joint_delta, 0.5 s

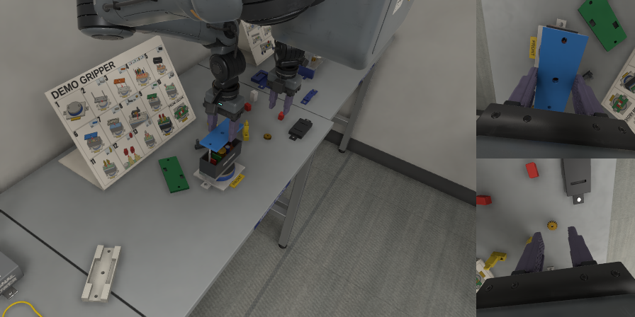R joints 58 56 -122 121 -42 -42 52, 193 -256 121, -1 0 -100, -100 0 1, 40. L joints 68 4 -117 105 -68 -28 101, 243 -1 163, 0 0 -100, 100 1 0, 56. Torso joints 647. Base. Camera -190 706 858, 34 -64 -69, -84 -54 8

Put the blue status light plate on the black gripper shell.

L469496480451539486453491 B500500500
